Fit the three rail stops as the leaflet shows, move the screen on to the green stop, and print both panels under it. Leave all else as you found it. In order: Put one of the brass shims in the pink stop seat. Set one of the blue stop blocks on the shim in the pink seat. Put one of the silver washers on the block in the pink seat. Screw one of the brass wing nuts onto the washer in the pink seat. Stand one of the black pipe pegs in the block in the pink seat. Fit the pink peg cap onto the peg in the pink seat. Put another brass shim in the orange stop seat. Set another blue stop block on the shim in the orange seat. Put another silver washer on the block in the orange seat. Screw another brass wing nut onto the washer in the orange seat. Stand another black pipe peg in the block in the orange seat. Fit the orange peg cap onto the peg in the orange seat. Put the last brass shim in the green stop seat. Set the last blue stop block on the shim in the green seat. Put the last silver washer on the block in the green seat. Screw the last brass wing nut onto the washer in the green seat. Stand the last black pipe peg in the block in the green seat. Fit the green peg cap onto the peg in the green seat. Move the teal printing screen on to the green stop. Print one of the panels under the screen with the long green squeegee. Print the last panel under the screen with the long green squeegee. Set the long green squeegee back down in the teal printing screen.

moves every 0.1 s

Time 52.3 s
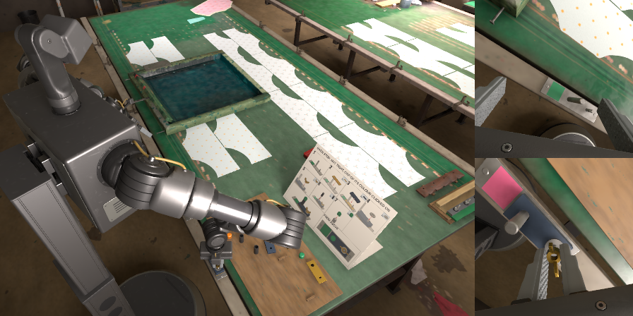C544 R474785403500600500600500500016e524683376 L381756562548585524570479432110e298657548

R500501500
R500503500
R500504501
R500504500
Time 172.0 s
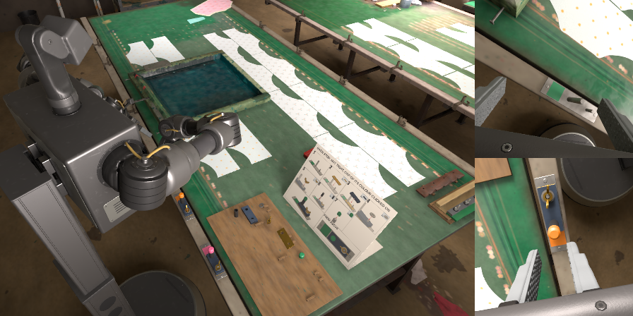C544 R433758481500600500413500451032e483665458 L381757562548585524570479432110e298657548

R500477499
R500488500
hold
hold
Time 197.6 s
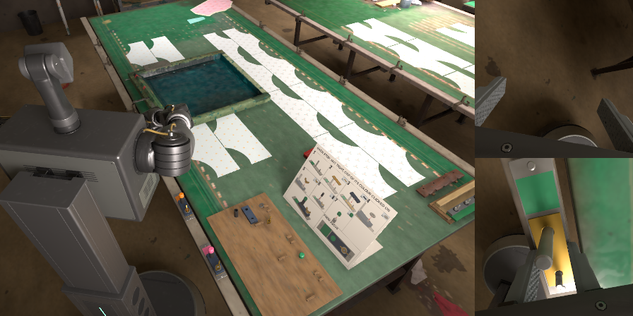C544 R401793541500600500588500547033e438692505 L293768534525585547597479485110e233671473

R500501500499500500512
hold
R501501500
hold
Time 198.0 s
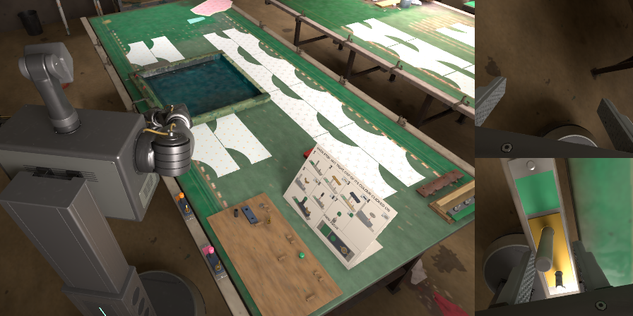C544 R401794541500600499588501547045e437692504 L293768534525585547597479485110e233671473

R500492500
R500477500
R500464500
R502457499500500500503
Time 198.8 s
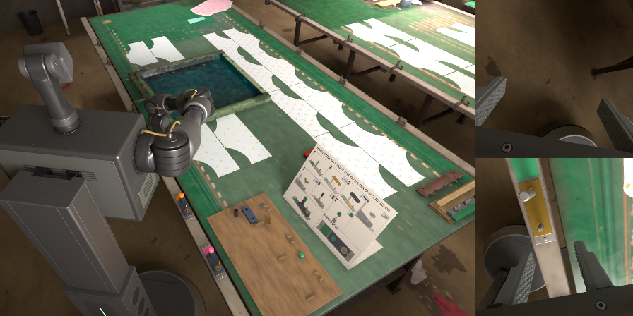C544 R413771533500600499588500548048e459678509 L293768534525585547597479485110e233671473

R557499462e566497487
R557501460500501500500e562491485
R556501460e558489482
R556500460
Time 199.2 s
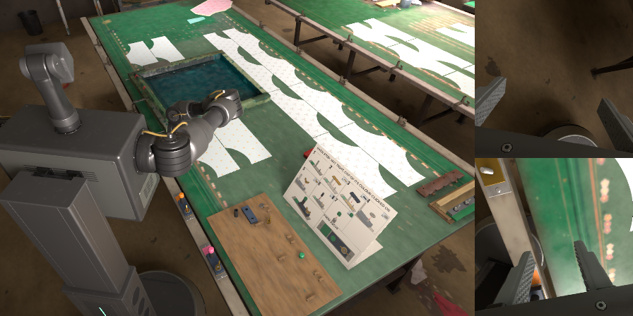C544 R436771517500600500588500547048e485675503 L293768534525585547597479485110e233671473

R556500462
R557501461
R557501461
R556500461499501500500
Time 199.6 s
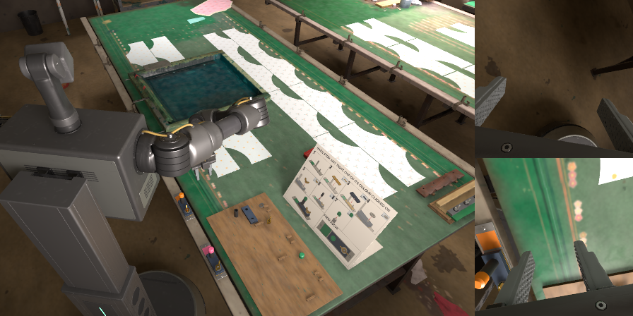C544 R459771501500600500588500547048e508674489 L293768534525585547597479485110e233671473

R555500462
R556500462
R556500462
R555500462
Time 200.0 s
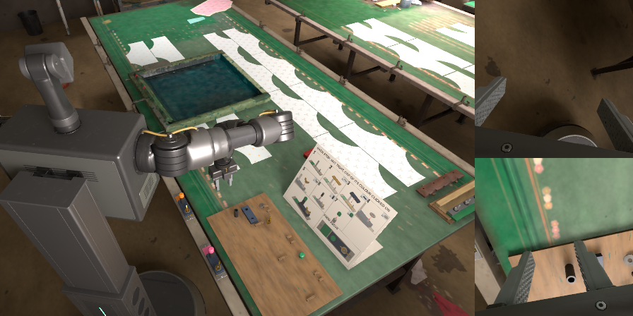C544 R481771485499600499589501546048e528672467 L293768534525585547597479485110e233671473

R556500461
R555500463501501500500
R549509466
R537525474
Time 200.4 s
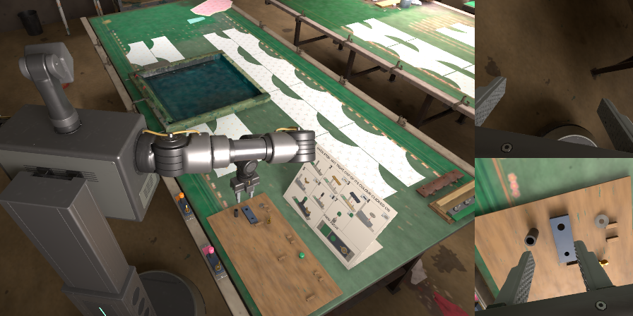C544 R502774470499600500589501545048e540668439 L293767534525585547597479485110e233671473

R522533485
R510529495500500499500
R502518500
hold
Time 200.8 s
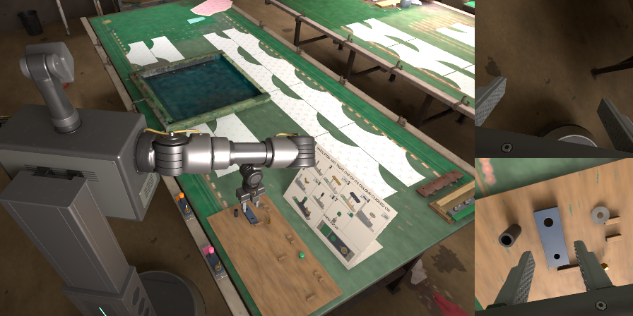C544 R506784468500600500589500545048e540672436 L293768535525585547597479485110e233671473

hold
hold
R500500500
hold
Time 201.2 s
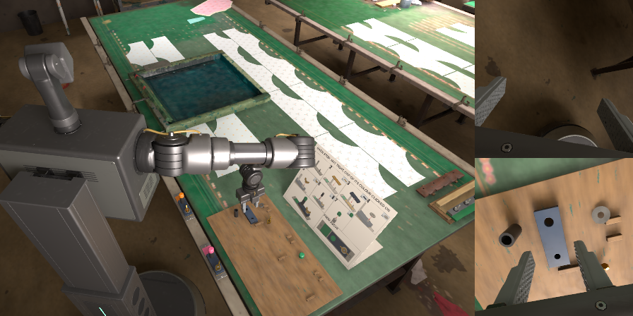C544 R506784468500600500589500545048e540673436 L293768534525585547597479485110e233671473

hold
hold
R500500500
R500500501
hold
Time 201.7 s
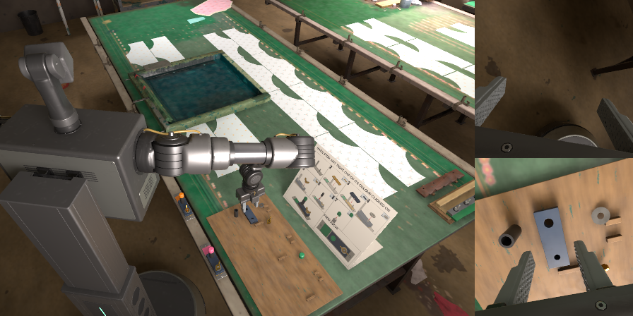C544 R506784468500600500589500545048e540673436 L293768534525585547597479485110e233671473

hold
hold
R500509499
R500518499
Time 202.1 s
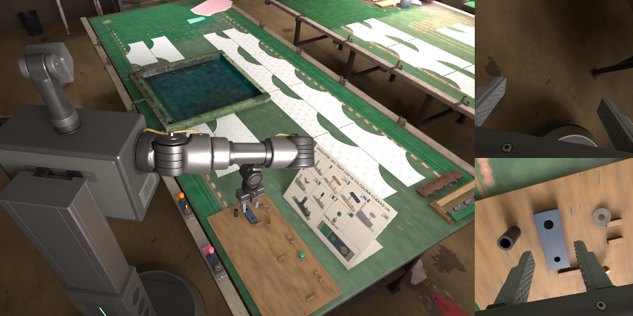C544 R506787468500600500589500545048e539673437 L293768534525585547597479485110e233671473

R500524499
R500524500e495511511
R500519499
R500512499
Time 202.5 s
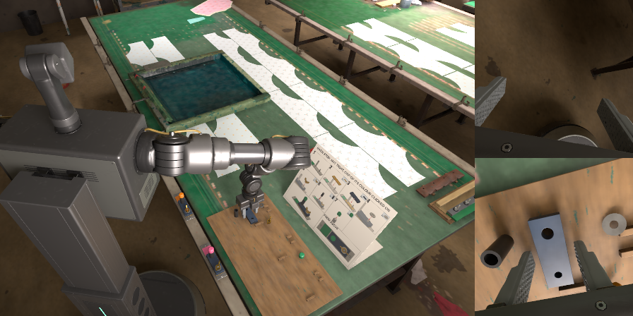C544 R506795468500600500589500545048e537678441 L293768534525585547597480485110e233671473

R499506499500501500500
R499502500500501500460
R500500501500500500460
R500500500500500500460
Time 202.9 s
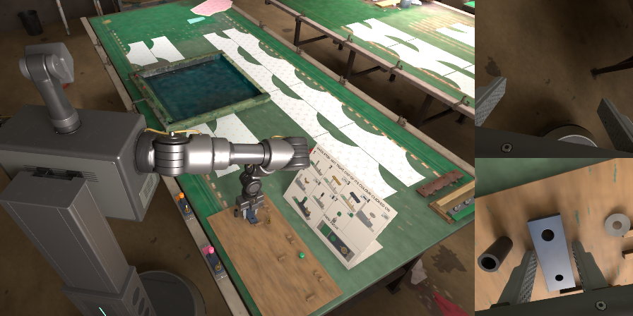C544 R506796468500600500589500545036e537679441 L293768534525585547597479485110e233671473

R500500500500500500460
R500500500500500500490
R500500500500500500490
R500499500500500500490
R500493500
R500484500
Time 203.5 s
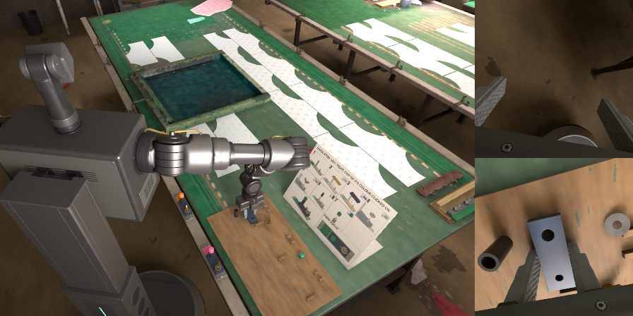C544 R506796467500600500589500545034e537679441 L293768534525585547597480485110e233671473

R500468501
R497454502
R484452510
R469459520
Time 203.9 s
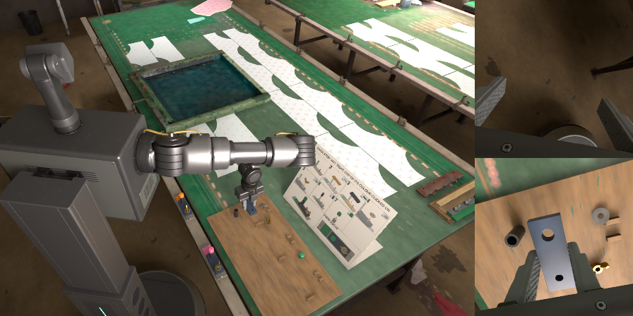C544 R504780469500600500590500545034e540671437 L293767534525585547597480485110e233671473

R457477530e487499547
R450491536499499500500e477508561
R446499538e469511567
R445500537e465511563
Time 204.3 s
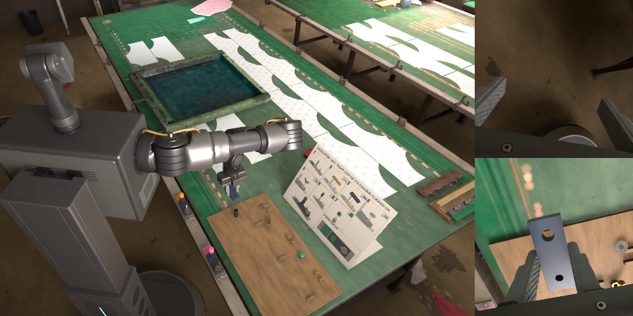C544 R485774483500600499589500545034e532673459 L293768535525585547597480485110e233671473

R445499536e460508560
R446498536501499500500e457507554
R445499537e453506551
R446499537
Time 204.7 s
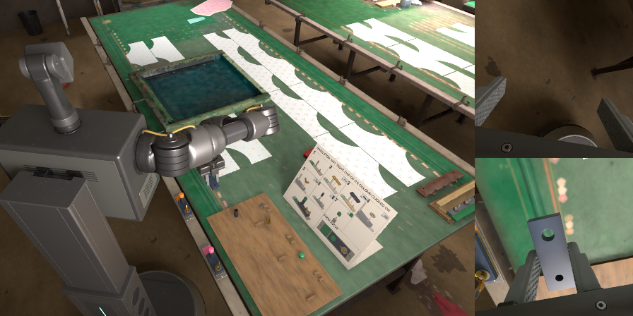C544 R463774498500600500589500546034e514676482 L293768534525585547597480485110e233671473

R446499537
R446499537
R446499536
R445499537500499500500
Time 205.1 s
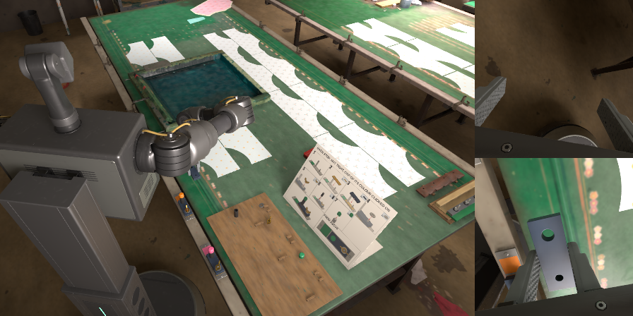C544 R441774513500600500589500546034e493679498 L293768534525585547597480485110e233671473

R446498537
R447498537
R446499537
R447499536
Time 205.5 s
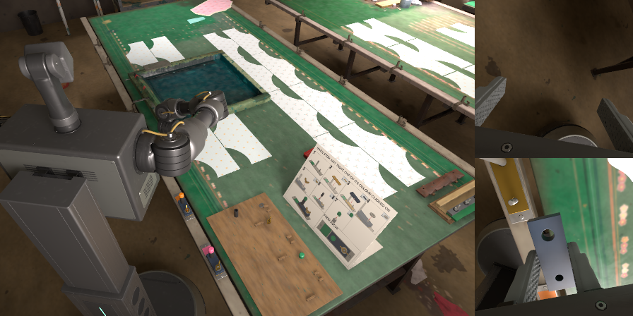C544 R419774529500600499588500547034e468679507 L293768534525585547597480485110e233671473

R452500532
R460501527
R474503518
R486504511501499501500
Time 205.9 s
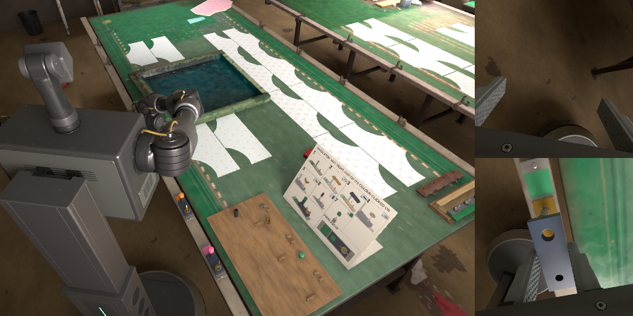C544 R402775540501600499588500547034e447680509 L293768535525585547597479485110e233671473

R496503505
R500501501
hold
hold
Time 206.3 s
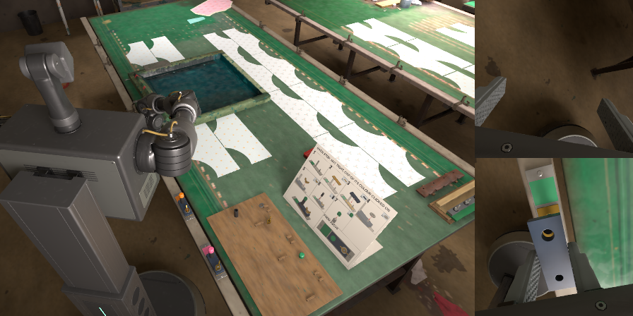C544 R401776541500600500588500548034e445680509 L293768534525585547597480485110e233671473

hold
hold
hold
R501499499
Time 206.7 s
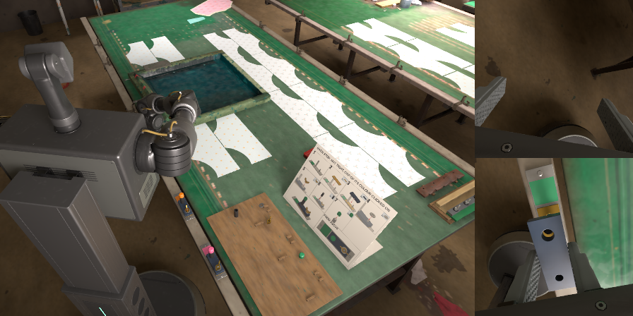C544 R401776541500600500588500548034e445680509 L293768534525585547597479485110e233671473

hold
R500499499
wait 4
R500500500500501500500
R500502501
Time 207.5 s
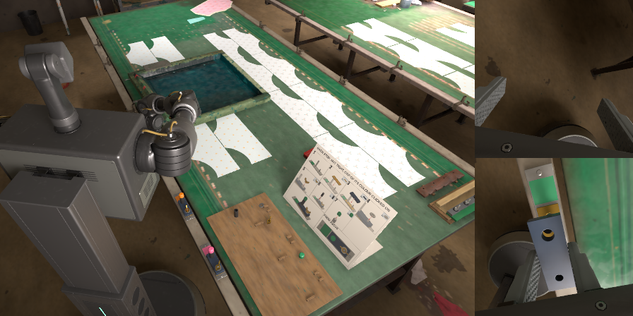C544 R401776541500600500588500547034e445680509 L293768534525585547597479485110e233671473

R500503500
R500504500
R500503500
R500502500
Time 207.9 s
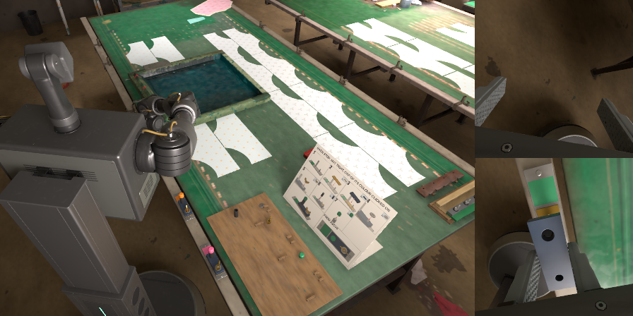C544 R401778541500600500588500547034e444682509 L293768534525585547597479485110e233671473

hold
hold
hold
R500506499
R500514499
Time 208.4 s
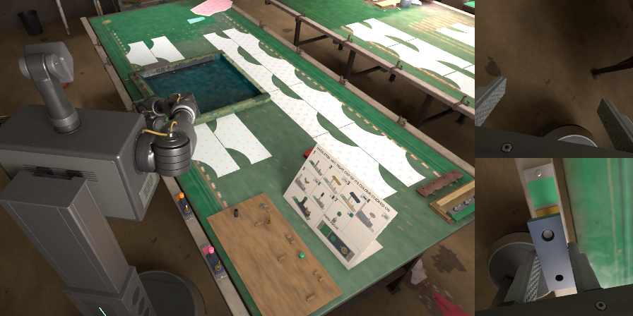C544 R401780541500600500588500547034e444682509 L293768534525585547597479485110e233671473

R500518499
R500518500
R500518500
R501518499
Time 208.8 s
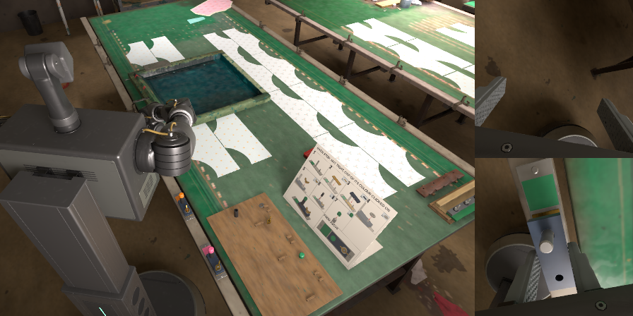C544 R401788541500600500588500547034e440687507 L293768534525585547597479485110e233671473

R500514500
R500511500
hold
hold
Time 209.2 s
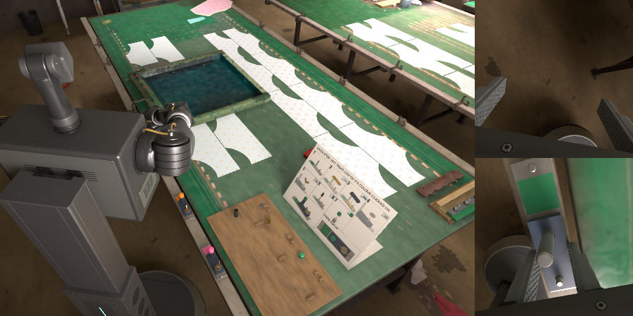C544 R401792541500600500588500547034e438691505 L293768534525585547597479485110e233671473

hold
R500500500500500500511
hold
hold
hold
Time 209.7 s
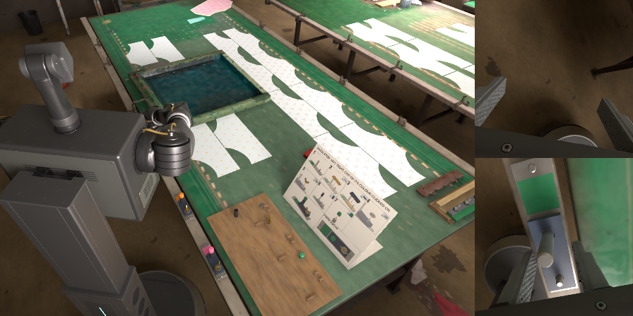C544 R401792541500600500588500547045e438691505 L293768534525585547597479485110e233671473

hold
hold
R501492500
R501478500
R501464500
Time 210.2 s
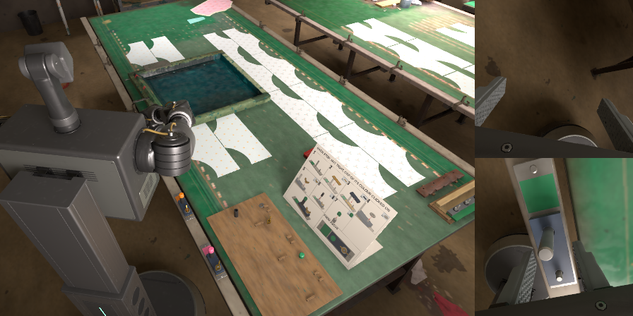C544 R401788542500600500588500547045e440688506 L293768534525585547597479485110e233671473

R502458498
R515461492500502500500
R534471483500504500500e551480505
R551484474499506500500
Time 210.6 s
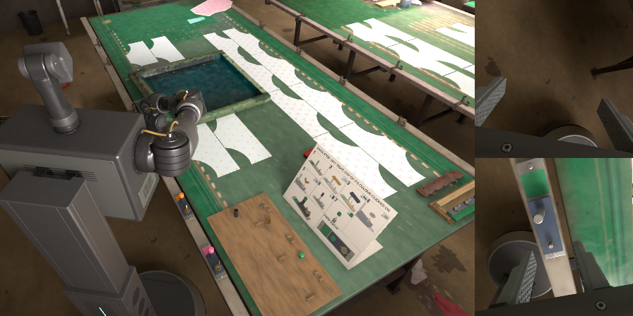C544 R407773538500600501589500545045e454679510 L293768534525585547597479485110e233671473

R559494470499507500500
R562499469499508500500
R562500468499508500500
R560500468499508500500
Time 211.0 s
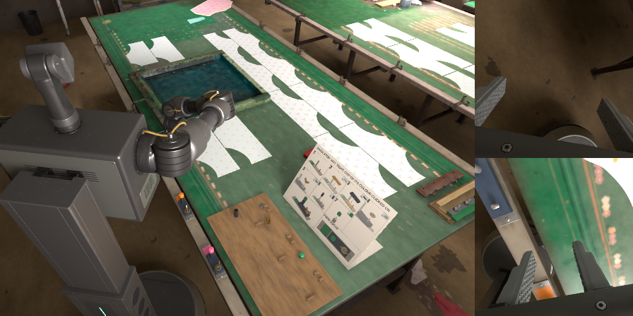C544 R431771526500600500594500535045e481678504 L293768534525585547597479485110e233671473

R561501468499509500500
R562501469500510500500
R562500469500510500500
R561500469499510499500e551493461
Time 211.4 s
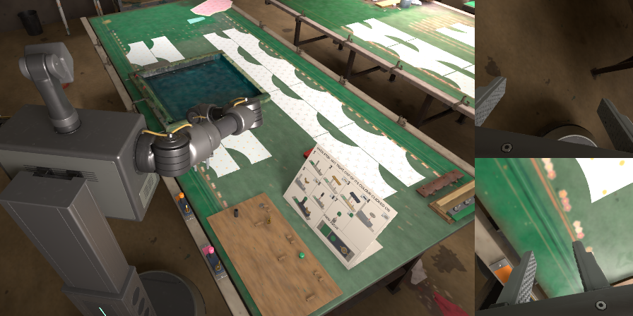C544 R456771513500600501598500522045e506677489 L293768534525585547597479485110e233671473

R559500470499510499500e547490459
R560500470500510500500
R561500469500510500500
R561500469500509500500
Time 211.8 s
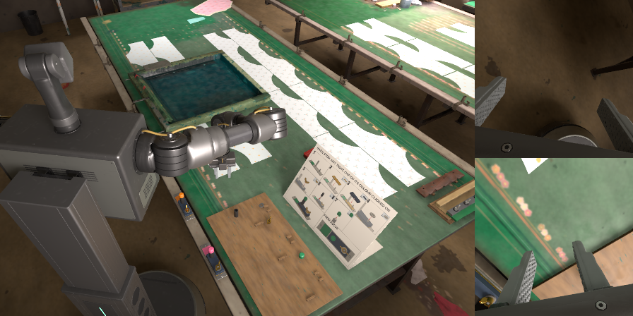C544 R480771500500600500600500508045e525674470 L293768534525585547597479485110e233671473

R561500469500509500500
R560500469500508500500
R559499470500508500500
R555507472500508500500
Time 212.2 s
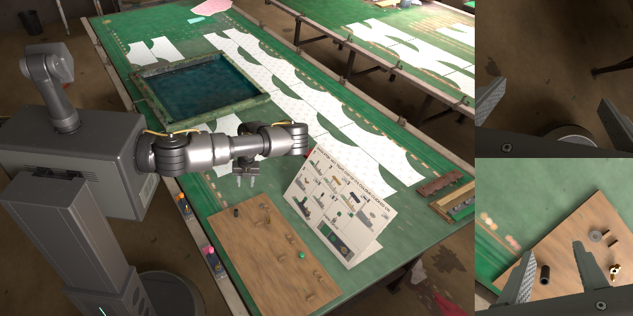C544 R505771487500600500600500496045e537670447 L293768534525585547597479485110e233671473

R546522476499507500500e509499470
R531532485500505499500e502506489
R514530494500503499500
R503520499
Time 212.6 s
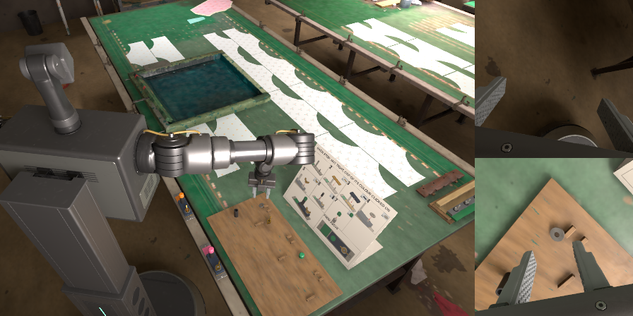C544 R519782480500600500599500488045e539671439 L293767534525585547597480485110e233671473

R499509501
hold
hold
hold
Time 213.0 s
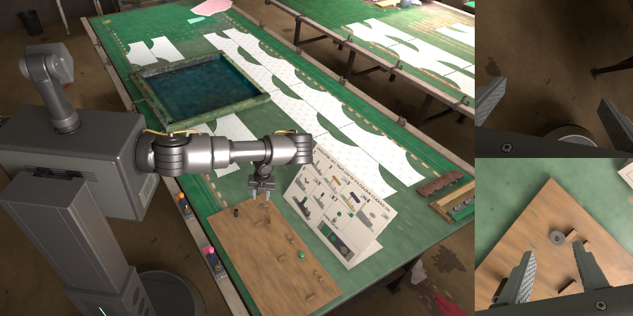C544 R519784480500600500599500488045e539673440 L293768534525585547597479485110e233671473

R500512500500506500500
R499524500500511500500
R499527499500509500500
R499520500
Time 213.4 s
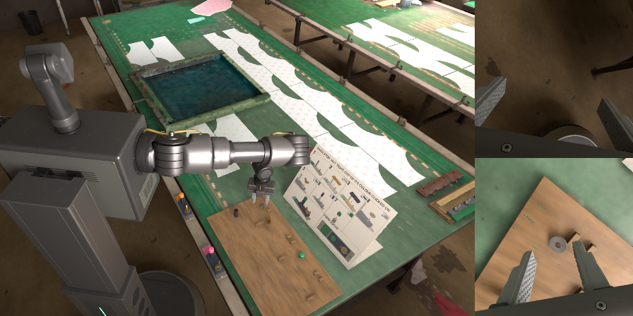C544 R518792480500600500598500478045e537677442 L293768534525585547597479485110e233671473

R497511500
R493504501
R491500502
R490499502
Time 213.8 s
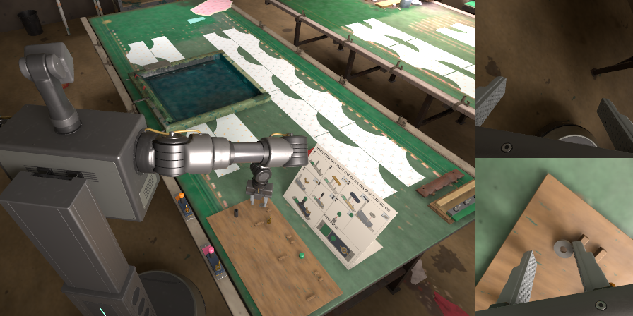C544 R516794480500600500597500477045e536679444 L293768534525585547597479485110e233671473

R491500502
R493499502
R498491500
R503482499500498500492
